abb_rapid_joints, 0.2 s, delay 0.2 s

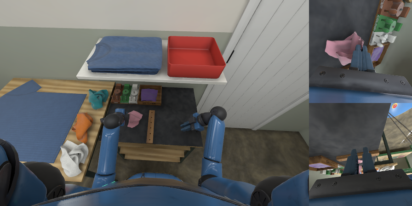R joints 12 2 110 41 -115 -85, 430 -157 90, 0 60 -80, -100 0 0, 15. L joints -1 -10 124 -1 -74 -89, 500 212 104, 64 0 -77, 77 0 64, 3. Torso joints 619. Head 3 54. Camera 103 4 794, 58 3 -81, 5 -100 0
T_ROB_R: MoveAbsJ [12.3,2.0,110.3,40.6,-114.9,-85.4], vmax, fine, tool0;
T_ROB_R: g_MoveTo 15.4;
T_ROB_L: MoveAbsJ [-0.8,-10.3,124.4,-0.7,-74.2,-89.3], vmax, fine, tool0;
T_ROB_L: g_MoveTo 3.2;
Set_torso [618.6];
Set_head [2.9,54.4];

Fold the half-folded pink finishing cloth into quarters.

T_ROB_L: MoveAbsJ [-1.1,-9.2,124.5,-0.8,-71.3,-88.9], vmax, fine, tool0;
T_ROB_L: g_MoveTo 0.0;
Set_head [3.1,54.4];
